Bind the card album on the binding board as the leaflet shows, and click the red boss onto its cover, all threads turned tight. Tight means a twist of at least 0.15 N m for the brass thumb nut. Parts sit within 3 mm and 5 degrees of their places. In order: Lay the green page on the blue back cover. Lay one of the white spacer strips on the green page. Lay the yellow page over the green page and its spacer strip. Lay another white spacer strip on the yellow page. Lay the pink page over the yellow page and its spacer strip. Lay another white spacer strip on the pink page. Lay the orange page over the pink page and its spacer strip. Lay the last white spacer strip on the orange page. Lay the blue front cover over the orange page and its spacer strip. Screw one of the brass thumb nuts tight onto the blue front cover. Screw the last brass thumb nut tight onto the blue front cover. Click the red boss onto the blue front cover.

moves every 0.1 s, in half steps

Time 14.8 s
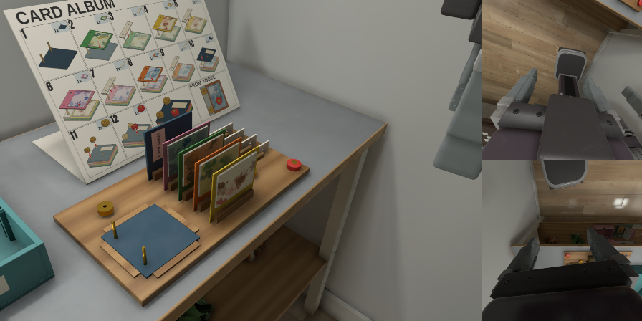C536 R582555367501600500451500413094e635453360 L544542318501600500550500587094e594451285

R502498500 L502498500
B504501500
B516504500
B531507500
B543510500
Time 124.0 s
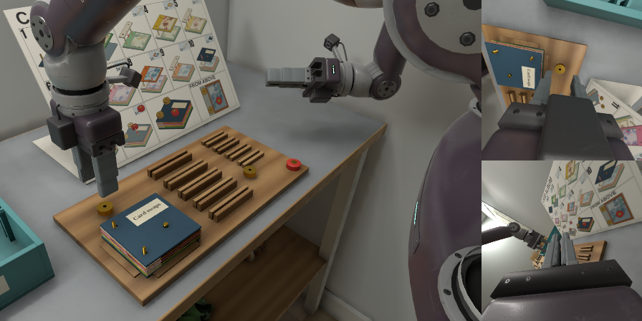C536 R514581428400501491494571570008e581512419 L450599365501600499424502565040e500504331

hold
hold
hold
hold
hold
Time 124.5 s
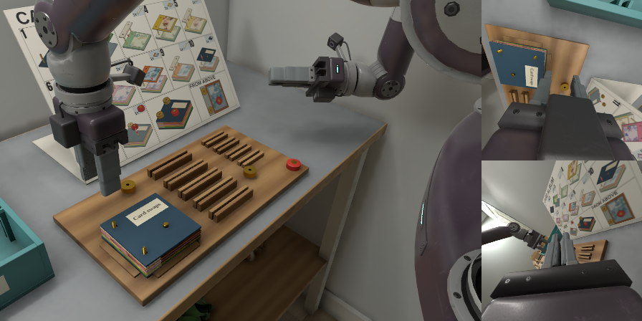C536 R515580427400500491494570571008e581512419 L451598364500600499424501565040e500504331

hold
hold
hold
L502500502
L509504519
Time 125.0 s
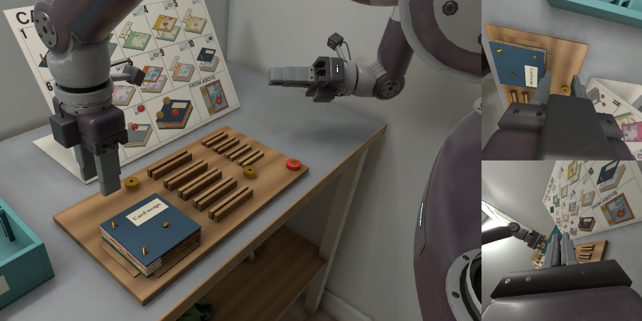C536 R516580427400500491494570571008e581512419 L452598364500600499424501565040e500504331

L519510540
L527520558
L531528569
L524528554
L514524529
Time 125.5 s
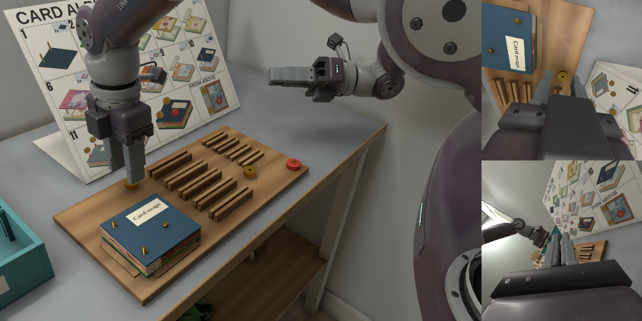C536 R516580427400500491494571571008e581512419 L458604378500600499424501565040e503511340

L507514511
hold
hold
hold
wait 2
L500498496
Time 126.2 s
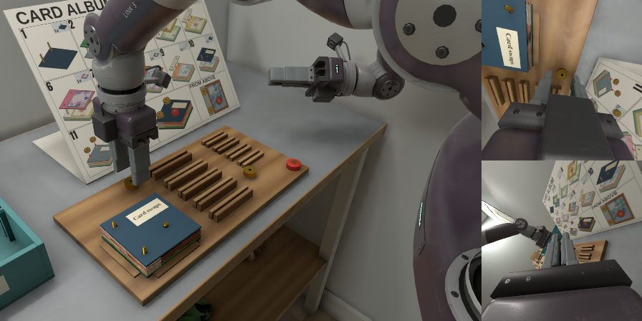C536 R516580427400500491494570571008e581512419 L458606380500600499424501565040e503512341

hold
hold
hold
L500512498
L500524498
L500526498
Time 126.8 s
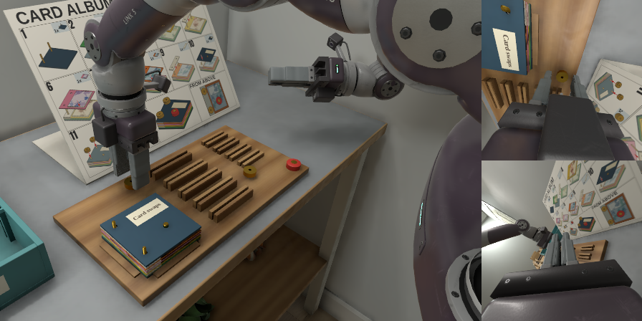C536 R516580427400500491494570571008e581512419 L458609380500600499424501565040e502514341

L500520498
L500510498
hold
hold
L502498498502500500460
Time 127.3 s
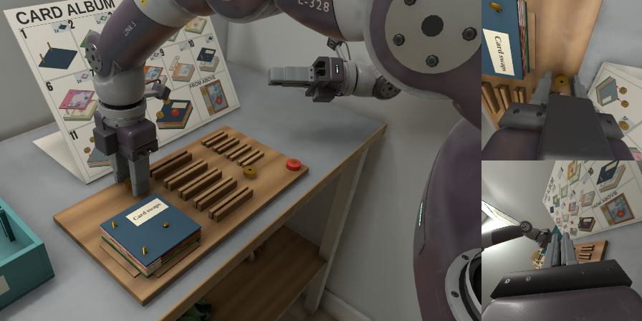C536 R516580427400500491494570571008e581512419 L458612380500600499424501565040e502516342

hold
hold
hold
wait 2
L500484498500496500500
L500470494500490500500
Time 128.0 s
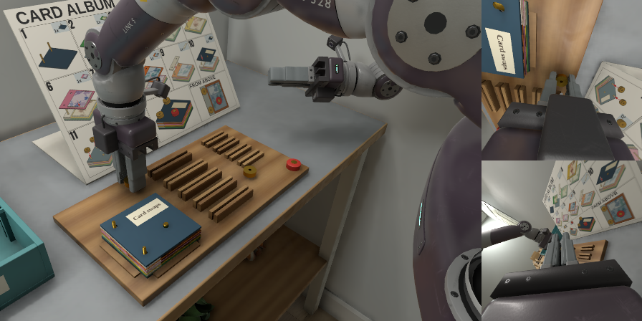C536 R516580427400500491494570571008e581512419 L458610380500600500422500563023e502515341

L501450482500466500500
L505436464500436500500
L505438434500412500500
L506454406500400500500
L507470394500398500500
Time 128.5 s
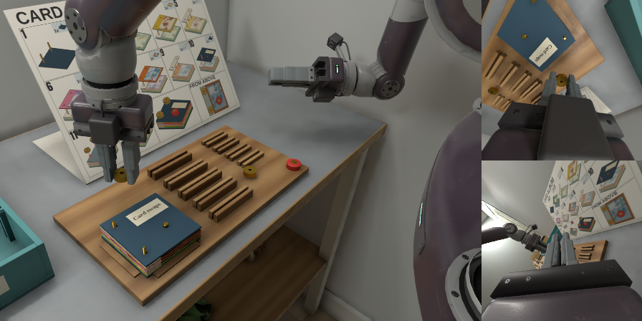C536 R516580427400500491494570571008e581512419 L459596364499600501400499498023e505500332

L506480398500406498500
L506490420498428498500
L504498446498452500500
L502500472498474500500
hold
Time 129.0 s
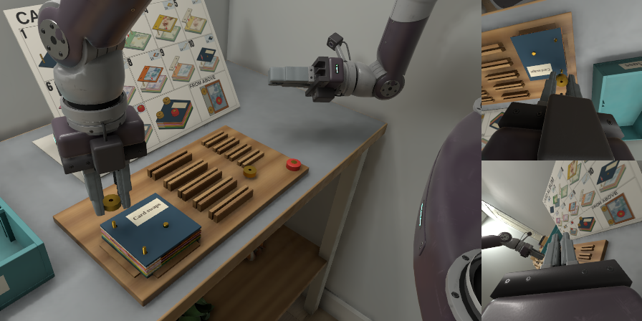C536 R516580427400500491494570571008e581512419 L460595349500600500413500451023e506493323

hold
hold
hold
L498514502
L496532504
L498534502
